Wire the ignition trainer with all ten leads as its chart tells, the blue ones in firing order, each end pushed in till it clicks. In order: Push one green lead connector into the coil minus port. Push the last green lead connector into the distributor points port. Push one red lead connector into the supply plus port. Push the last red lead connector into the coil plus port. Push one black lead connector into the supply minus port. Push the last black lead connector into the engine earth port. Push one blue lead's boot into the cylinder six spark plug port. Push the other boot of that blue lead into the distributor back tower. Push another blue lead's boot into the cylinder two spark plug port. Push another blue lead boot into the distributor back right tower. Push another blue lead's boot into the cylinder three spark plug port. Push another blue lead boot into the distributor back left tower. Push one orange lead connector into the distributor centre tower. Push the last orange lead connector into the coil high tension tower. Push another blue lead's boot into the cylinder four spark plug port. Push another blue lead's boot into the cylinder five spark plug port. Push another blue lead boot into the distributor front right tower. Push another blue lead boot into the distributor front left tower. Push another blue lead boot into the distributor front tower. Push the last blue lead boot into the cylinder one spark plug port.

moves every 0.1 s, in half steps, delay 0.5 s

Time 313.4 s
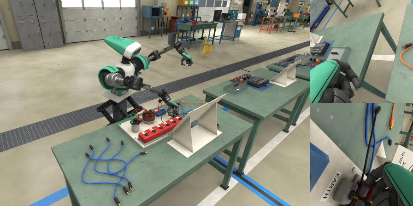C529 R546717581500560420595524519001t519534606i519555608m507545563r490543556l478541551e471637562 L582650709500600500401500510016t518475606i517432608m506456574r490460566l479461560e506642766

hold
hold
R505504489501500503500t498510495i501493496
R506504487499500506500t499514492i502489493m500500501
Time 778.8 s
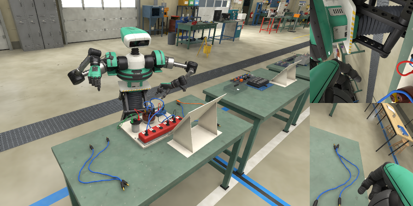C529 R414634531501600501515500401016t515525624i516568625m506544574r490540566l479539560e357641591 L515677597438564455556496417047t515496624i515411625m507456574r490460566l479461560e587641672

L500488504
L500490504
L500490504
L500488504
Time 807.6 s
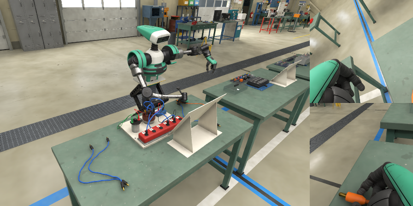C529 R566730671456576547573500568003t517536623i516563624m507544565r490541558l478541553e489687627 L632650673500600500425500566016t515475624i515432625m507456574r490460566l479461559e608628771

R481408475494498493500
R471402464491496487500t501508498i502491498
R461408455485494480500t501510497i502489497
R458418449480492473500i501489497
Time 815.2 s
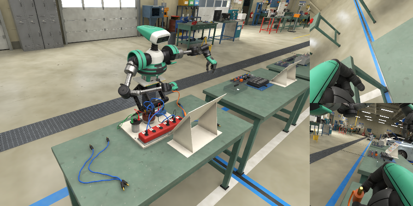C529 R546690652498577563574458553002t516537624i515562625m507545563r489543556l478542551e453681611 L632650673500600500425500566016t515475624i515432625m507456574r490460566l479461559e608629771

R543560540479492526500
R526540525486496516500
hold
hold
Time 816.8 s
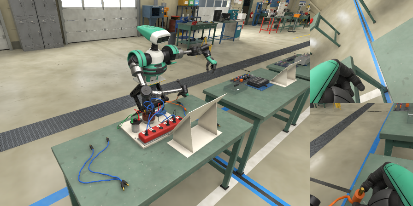C529 R566710668458577548576501565003t516536624i516563625m507545564r490542557l478541552e487678615 L632650674500600500425500566016t515475624i515432625m507456574r490460566l479461559e608629771

R526486473489548506500
R526488473488548503500t501506498i500494498
R526492473488550503500m500500501
R525494474489550506500
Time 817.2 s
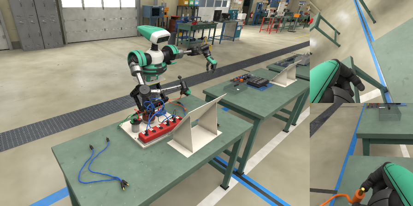C529 R572703661471580553592508540003t515536624i516563625m507545564r490542557l478541552e483675610 L632650673500600500425500566016t515475624i515432625m507456574r490460566l479461559e608629771

R527496475489548506500t501506498i501493498
R527498475487548505500t501508498i501491498m500500499
R528498478487548505500t501509497i502489497r500501499
R528502478487548505500t501510497i502488497l500501499
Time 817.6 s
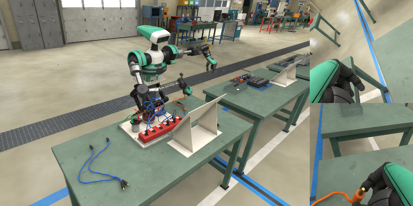C529 R579700655487584552599513504003t516537624i515563625m507545564r490542557l478541552e480673608 L632650674500600500425500566016t515475624i515432625m507456574r490460566l479461559e608629771

R528504478487550505500t501512496i502487496
R528506478487550505500t501513495i502485495m500500499
R530510479487548505500
R532512480487548505500
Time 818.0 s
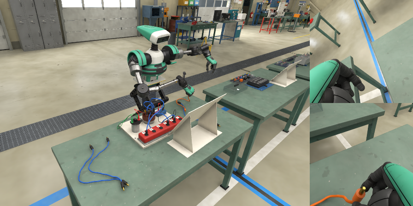C529 R585700649502589546593516467002t516537624i515563625m507545564r490542557l478541552e483672608 L632650673500600500425500566016t515475624i515432625m507456574r490460566l479461559e608629771

R534514480487550505500e551492528
R533518482487550505500
R534522483487548505500
R536528484489548506500e561486544
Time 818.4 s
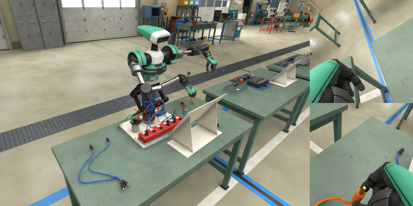C529 R592701643514593535574514434001t516537624i515563625m507545563r490543556l478542551e490673612 L632650673500600500425500566016t515475624i515432625m507456574r490460566l479461559e608629771

R535532486489548506500e564470541
R534536489489542506500e561464540
R530536492489532504500t501508498i501490497r500500499e552468540
R522532495493518501500t502509497i502488496e536476528
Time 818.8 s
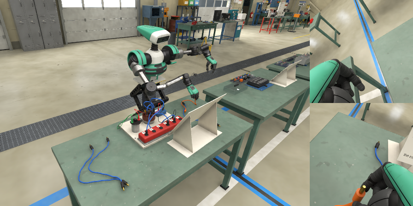C529 R599705639520596519545508411001t516538623i515563625m507545563r490543556l478542551e501672620 L632650673500600500425500566016t515475624i515432625m507456574r490460566l479461559e608628771

R514526498t502511497i502487496e520482514
R507514499500502500500t501507498i501491497e509490504
R502504501t501504499i501493498r500500501
Rm500500501l501499501
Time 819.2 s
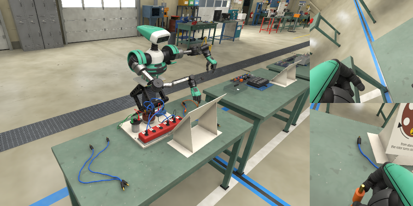C529 R606712635520598505515502401001t515538623i515563625m507545563r490543556l478542551e514665628 L632650674500600500425500566016t515475624i515432625m507456574r490460566l479461559e608629771

hold
Rm500500502
Rt499503499
Rt499503499i500497499m499500500
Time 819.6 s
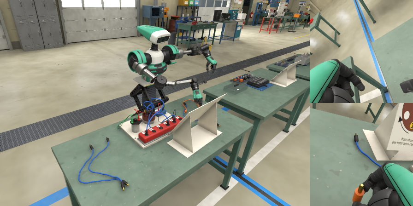C529 R609716635520598501509500400002t515537624i515563625m507545563r490543556l478542551e517663630 L632650673500600500425500566016t515475624i515432625m507456574r490460566l479461559e608629771

Rt499498502i500502502m499499510r500497509l501498508
Rt499498502
Rt500499502i500501502
Rt500503500i500496500l500500502
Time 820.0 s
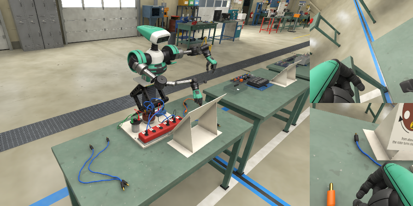C529 R609716635520598501509500400000t516541623i516557624m507544564r490543557l478541552e517663630 L632650674500600500425500566016t515475624i515432625m507456574r490460566l479461559e608629771

Rt500503500i500495500
R498492499t500493500i499502500
R498470499t500486500i499509500e503474484
R491446496t500484500i499513500e505450467
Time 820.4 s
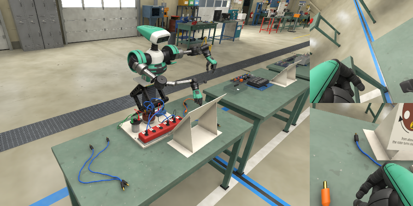C529 R609716635520598501509500400000t515540624i516559625m506543573r490540565l479539559e517663630 L632650674500600500425500566016t515475624i515432625m507456574r490460566l479461559e608629771

R474424485499498502500e492440447
R456418472501496503500t500495500e475438431
R439424460500492504500e456452424
R427434452499490506500e440468425
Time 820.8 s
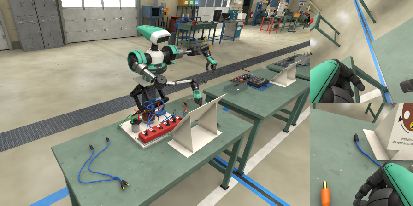C529 R609715635520598501509500400000t515539624i516557626m506543574r490540566l479539559e517661629 L632650674500600500425500566016t515475624i515432625m507456574r490460566l479461559e608629771

R423440448499488506500e431474430
R421442447498488508500e428474437
R420444449498488508500e426476445
R420444449499490506500e420474449
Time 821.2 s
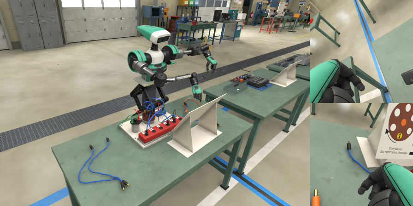C529 R603699631520598501511499401015t515526624i515568626m506544574r490540566l479539559e512649615 L632650674500600500425500566016t515475624i515432625m507456574r490460566l479461559e608628771

R420446449500490504500e418472455
R419446446497490505500
R419448446497492505500
R419448446500492504500
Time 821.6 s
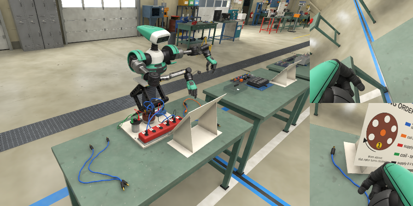C529 R586686620516599502519499402016t515525624i515568626m506544574r490540566l479539559e497643601 L632650673500600500425500566016t515475624i515432625m507456574r490460566l479461559e608628771

R417450446500492504500
R417452446497492505500
R417454446497490505500e400474497
R417454446499490506500
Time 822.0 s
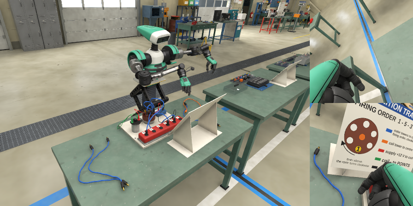C529 R569675609513599502527498404016t515525624i515568626m506544574r490540566l479539559e478638593 L632650673500600500425500566016t515475624i515432625m507456574r490460566l479461559e608629771

R417456446500492504500
R417462446500492504500
R416466445497490505500
R415470442497488505500
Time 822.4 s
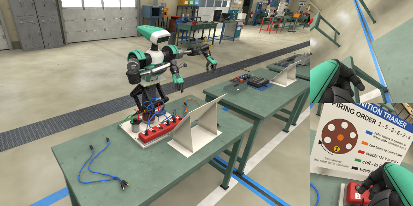C529 R552664597510599501532498405016t515525624i515568626m506544574r490540566l479539559e457634590 L632650673500600500425500566016t515475624i515432625m507456574r490460566l479461559e608628771

R415478442497486505500
R416484445499486506500
R424492451499486506500
R438498458497488505500
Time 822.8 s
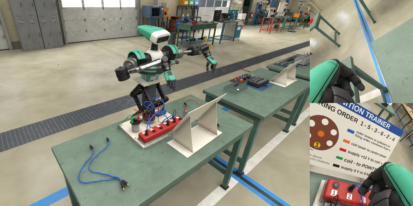C529 R533655585507600502539499408016t515525624i515568626m506544574r490540566l479539559e436631594 L632650673500600500425500566016t515475624i515432625m507456574r490460566l479461559e608628771

R457500469498492504500
R474500481
R486500491
hold
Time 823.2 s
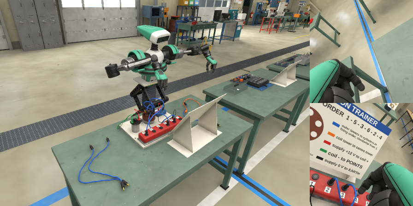C529 R515651573502600501548500412016t515525624i515568626m506544574r490540566l479539559e418629603 L632650673500600500425500566016t515475624i515432625m507456574r490460566l479461559e608628771

hold
hold
B500496500
B500488499
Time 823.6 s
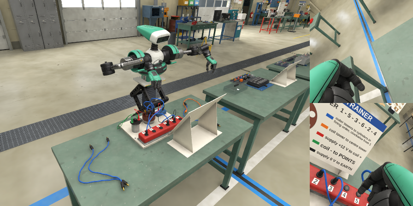C529 R506651568500600500553500415016t515525624i515568626m506544574r490540566l479539559e413628607 L632650673500600500425500566016t515475624i515432625m507456574r490460566l479461559e608628771

B500477499
R492502494500500500500 B499467499
B499459498
B499453498
B499448498
